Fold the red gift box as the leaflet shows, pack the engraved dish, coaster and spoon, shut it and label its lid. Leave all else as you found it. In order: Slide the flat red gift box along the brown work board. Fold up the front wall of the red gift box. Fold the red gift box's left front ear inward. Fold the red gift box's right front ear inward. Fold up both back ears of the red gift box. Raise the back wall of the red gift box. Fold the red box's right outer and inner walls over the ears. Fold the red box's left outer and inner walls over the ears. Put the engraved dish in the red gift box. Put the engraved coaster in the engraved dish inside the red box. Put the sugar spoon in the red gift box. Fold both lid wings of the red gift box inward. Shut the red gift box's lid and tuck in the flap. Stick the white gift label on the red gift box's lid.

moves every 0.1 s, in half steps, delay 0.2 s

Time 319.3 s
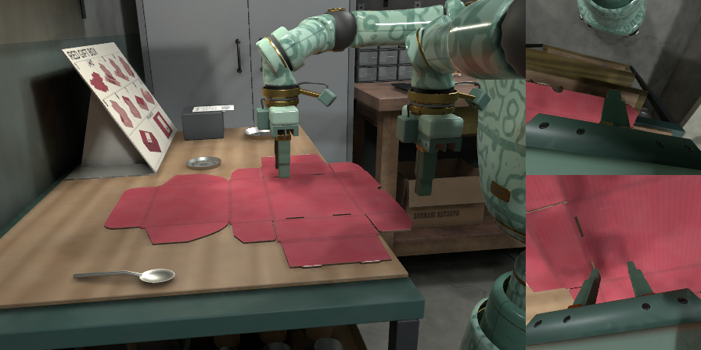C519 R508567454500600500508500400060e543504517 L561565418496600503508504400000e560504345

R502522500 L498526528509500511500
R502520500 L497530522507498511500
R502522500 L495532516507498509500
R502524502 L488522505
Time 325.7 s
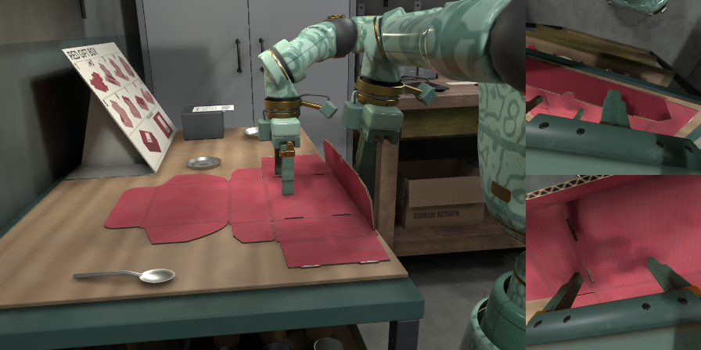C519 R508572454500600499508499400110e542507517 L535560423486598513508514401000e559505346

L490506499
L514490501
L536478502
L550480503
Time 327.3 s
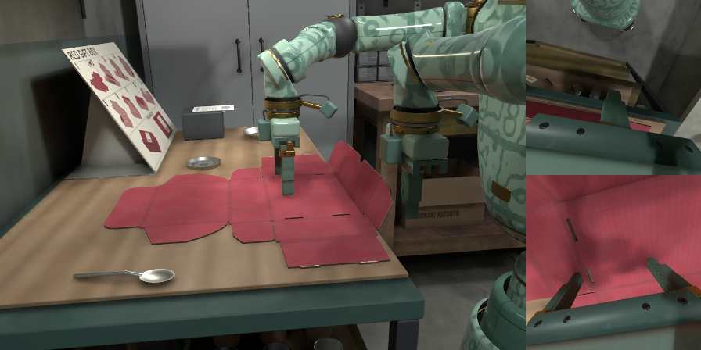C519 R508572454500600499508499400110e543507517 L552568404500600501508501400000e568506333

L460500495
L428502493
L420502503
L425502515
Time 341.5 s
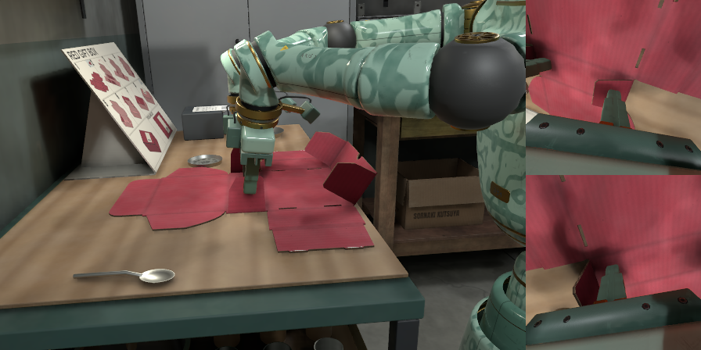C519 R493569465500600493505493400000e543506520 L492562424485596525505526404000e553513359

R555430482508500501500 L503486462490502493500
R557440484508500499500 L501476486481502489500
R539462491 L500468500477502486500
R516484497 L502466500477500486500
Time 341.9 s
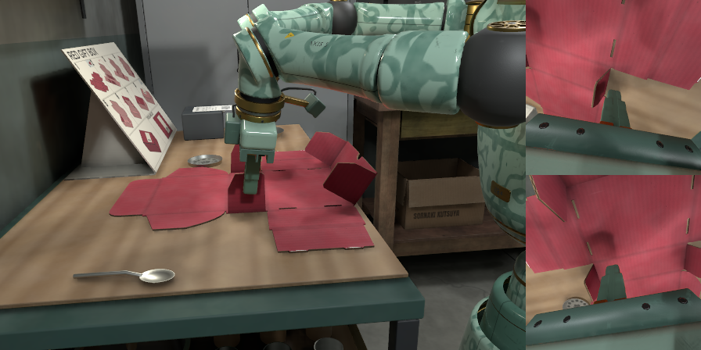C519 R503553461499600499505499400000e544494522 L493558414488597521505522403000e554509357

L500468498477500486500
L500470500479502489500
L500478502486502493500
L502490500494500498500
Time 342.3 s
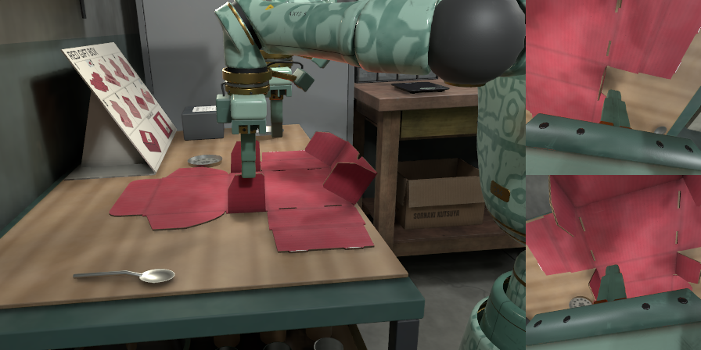C519 R506550461500600500505500400000e544493521 L493552414498600504505505400000e551501369

hold
hold
R518500493496474504540 L500500504500524500540
R537500484491450507540 L499500508500550500540
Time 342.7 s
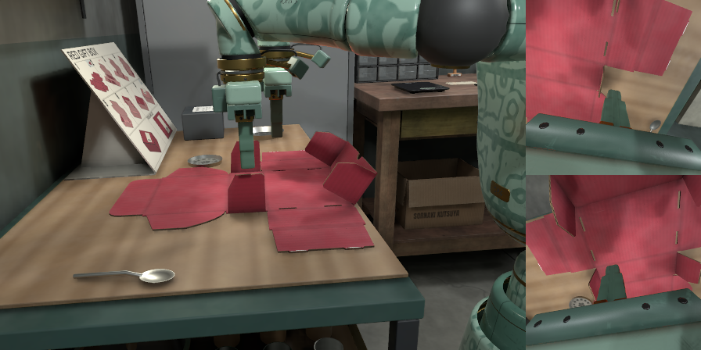C519 R506550461500600500505500400000e544493521 L493550414500600500505500400000e551500371

R545500481489442509540 L501500508500560500540
R545500481489440509500 L499498508500560500540
R545500481489440509500 L499498508500560500534
R547500481489442509500 L499500508500560500500
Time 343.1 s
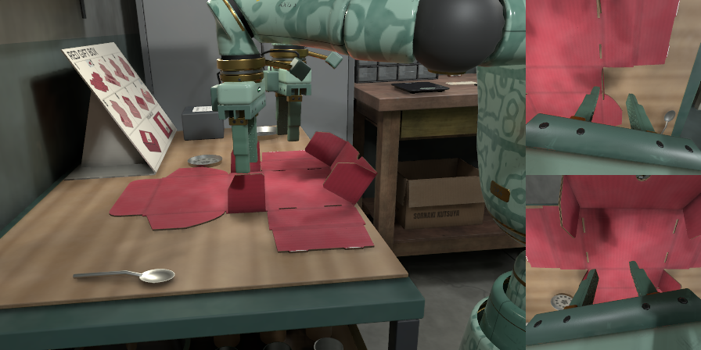C519 R513550458495600493539495408055e545497528 L493550416500600500470500404060e550502373

R547500481489442507500 L499500508500560500500
R547500481489442507500 L499498508500560500500
R547498481489442509500 L499500508500558500500
R547498481489442509500 L501500508500558500500
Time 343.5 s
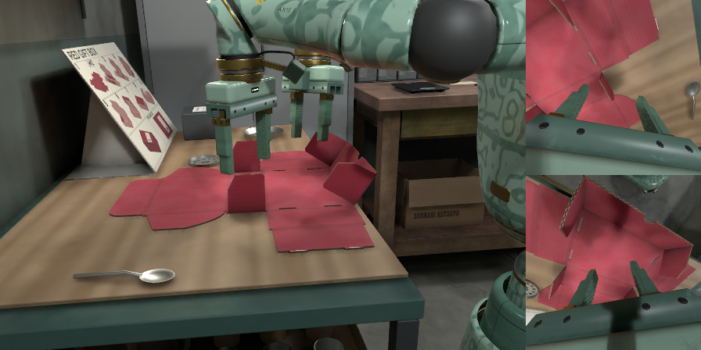C519 R523550453494598482575493434055e547503532 L492550417500600500432500427080e550505375

R547500481489440507500 L499498508500560500500
R547500481489442507500 L499498508500560500500
R549500481489442509500 L499500508500560500500
R545506481489446509500 L499500508500556500500
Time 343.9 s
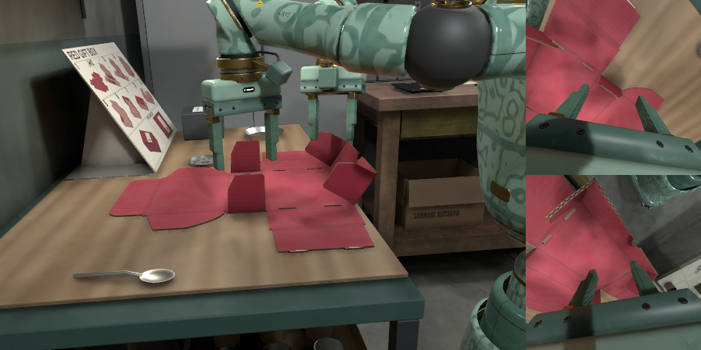C519 R533550450497596472596496473055e548509535 L492550419500600500407500464080e550507377

R530536476494466506500e501552490 L500498506500534500500
R512570471
R504582470500498498500
R502576472
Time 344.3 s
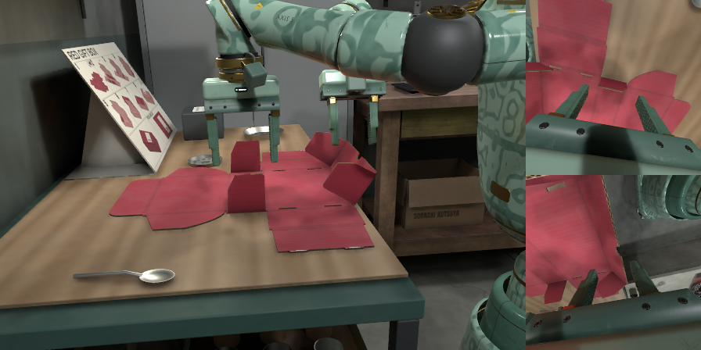C519 R541556445501594466600501505055e548519533 L492550421500600500400500496080e549508379

R503558478
R503538484
R500520494 L502500500
hold
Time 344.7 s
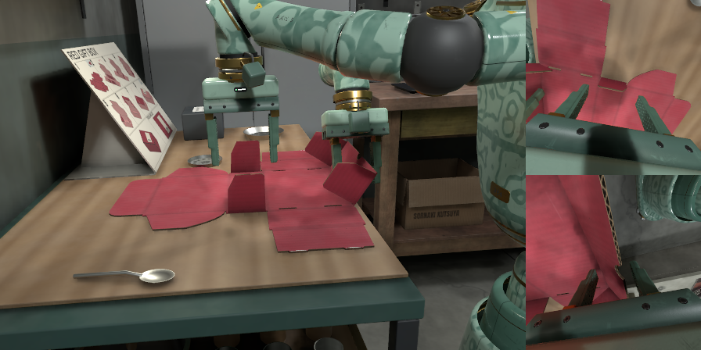C519 R541570439502594466600499505055e549528528 L492550420500600500400500495080e549508379

R502508500500500500500
hold
hold
R490510497500500496460
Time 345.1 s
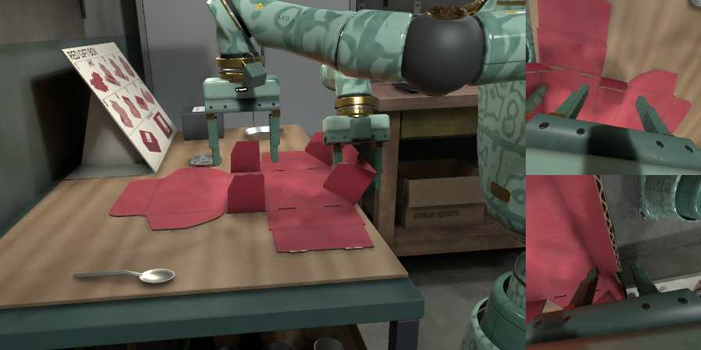C519 R541571439500594466600501505055e549528528 L492550421500600500400500495080e549508379

R480510497500500496460 L500502500
R478512497500500496460 L500518498
R482514495500500496492 L502536498
R484514497502500498493 L502546498
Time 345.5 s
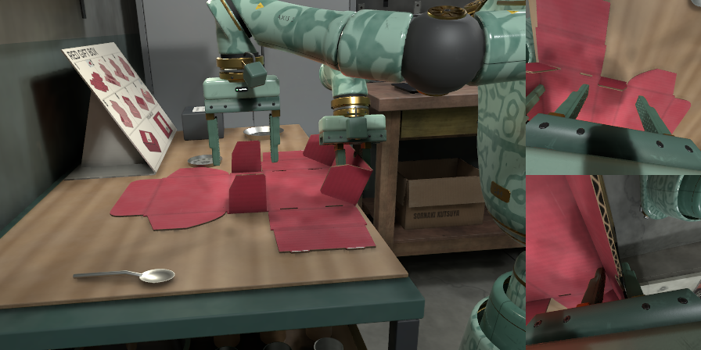C519 R538571439501594465600501505015e549528528 L492550421500600500400500495080e550509379

L500548500500502500500
R496514500500500498495 L500546500
L502542500
L510528499
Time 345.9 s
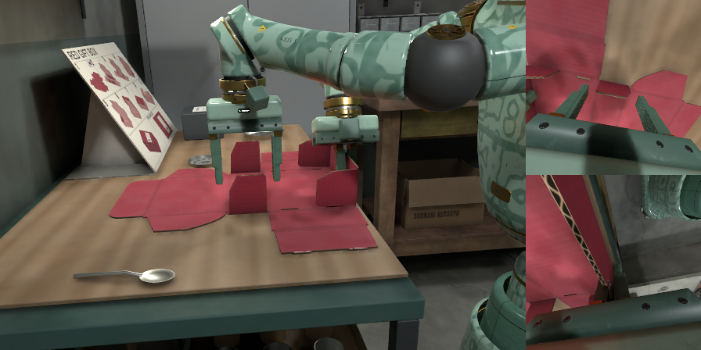C519 R536571438501594466600501505003e548527527 L492560420500600500400500496080e550515378

L520512497
L520494499
L516484501
L520478503
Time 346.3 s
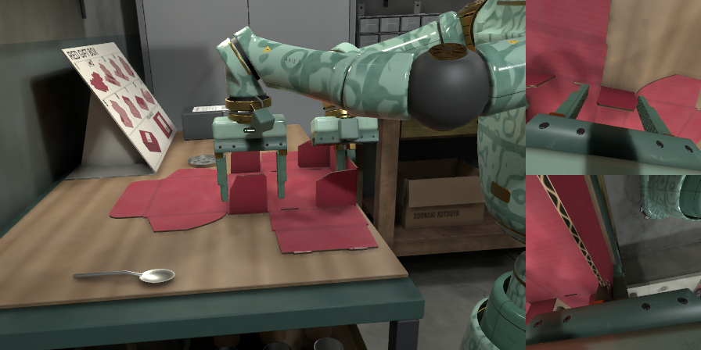C519 R536571438502594466600500505003e548527527 L495565420500600500400500496081e551518374

L526476504
L530478504
L534482504
L540486505
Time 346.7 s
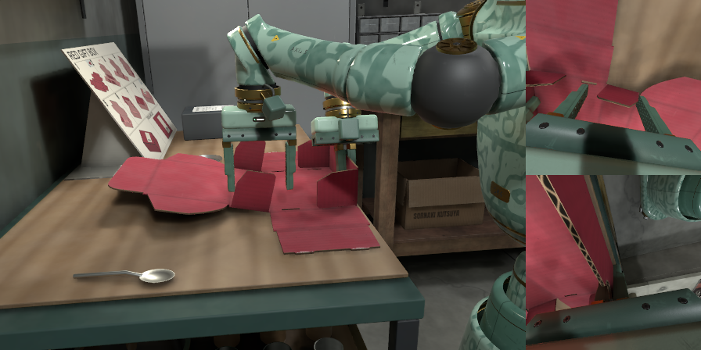C519 R536571438502594466600500506003e548527527 L499559420498600500400498496082e551515370

L542490505
L544496505
L544500505
L542508505
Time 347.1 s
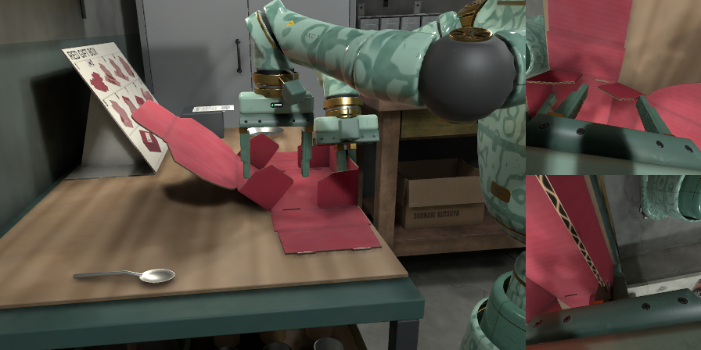C519 R536571438502594466600500506003e548527527 L506555421497600500400497496081e552513365

R496514500500504500500 L540514505
L540518505
L534522502
L520526501
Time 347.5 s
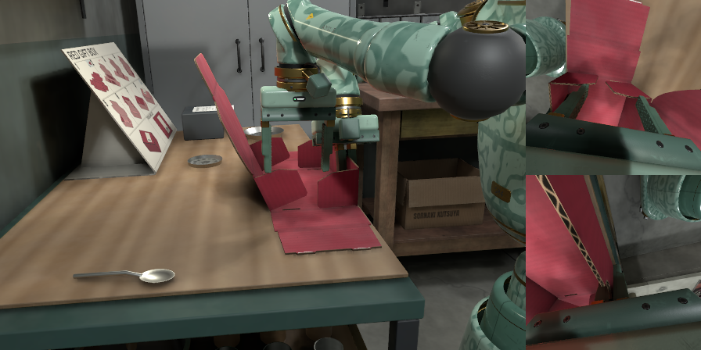C519 R536571438502594466600500506003e548528527 L514554422497600499400497496080e553512361

L510530503
L508532503
hold
hold
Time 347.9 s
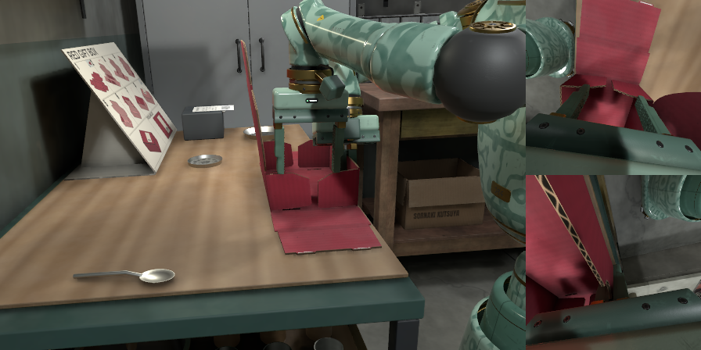C519 R536571438501594466600501506003e549528527 L517555422497600499400497496077e553512360

R496502500500500500500
hold
hold
hold
R498500500500500500500
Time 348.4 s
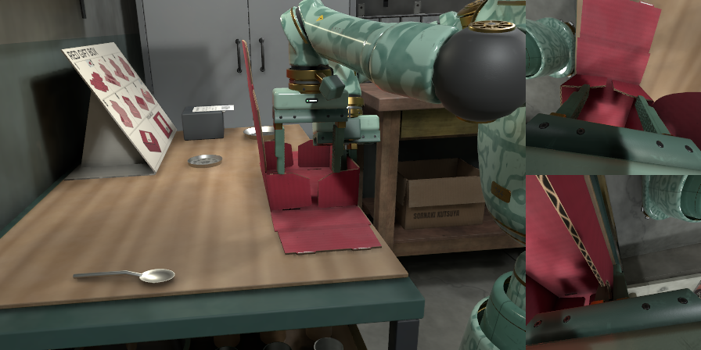C519 R536571438501594466600502506003e548528527 L517555422498600499400498496078e553512360

hold
hold
hold
R498502500500500498540 L506532502502500494494
R498502500500500498540
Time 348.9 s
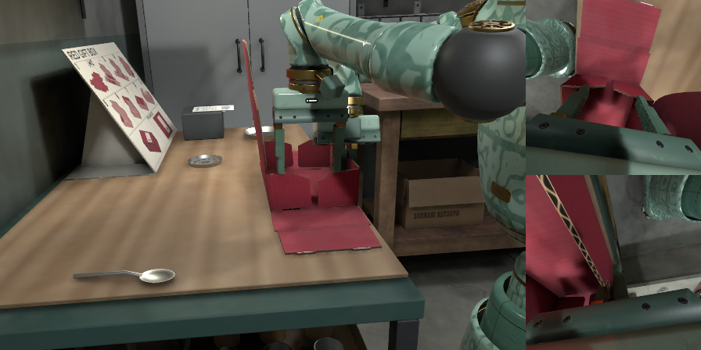C519 R536571438500594466600502506003e549528527 L517555422498600499400498496078e553512360

R498500500500500500540
R498500500500500502540
R498500500500500502540
R498500500500500502540
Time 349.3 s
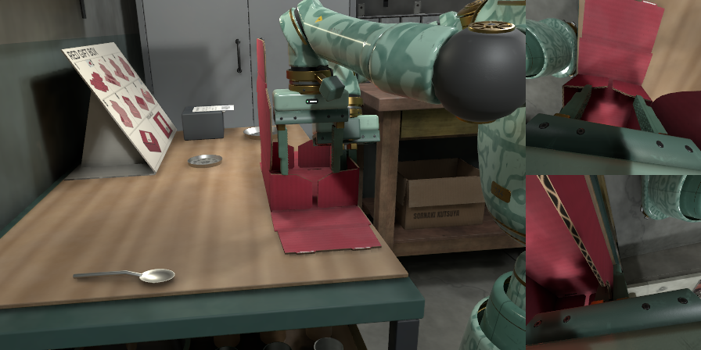C519 R536571438501594465600501506003e549528527 L517555422499600500400499496071e553512360

R496502500500500500533
hold
hold
hold
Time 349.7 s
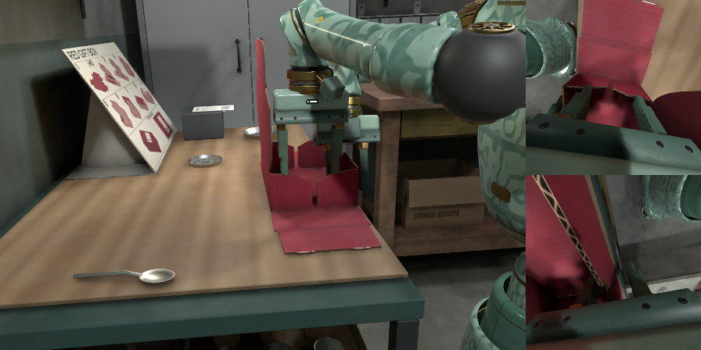C519 R536571438501594465600501506043e549528527 L517555422498600500400498496070e553512360

hold
hold
hold
hold
R498492504500502498500
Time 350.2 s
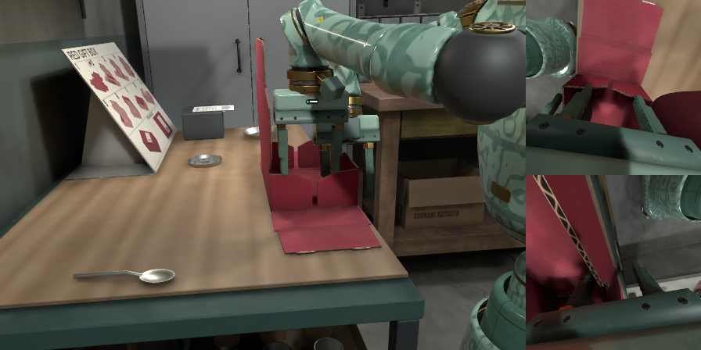C519 R536571438501594465600501506062e549528527 L517555422498600500400498496070e553512360

R499460518
R498428534502500498500
R493422550502500498500
R488432561504508496500
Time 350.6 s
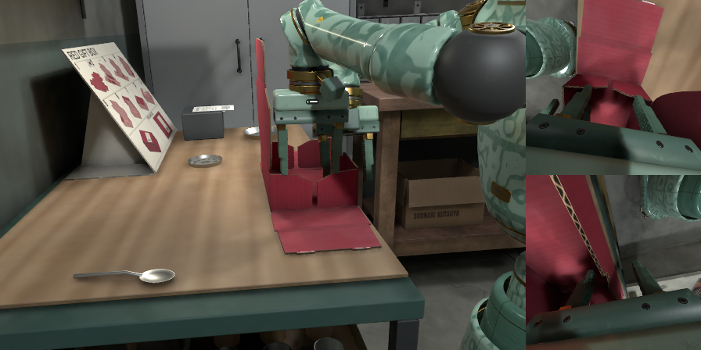C519 R536562442501594466600501506062e548522530 L517555422498600500400498496070e553512360

R481448575510528495500
R476466585517548491500 L504528500
R472484596519558489500
R469496604521560489500
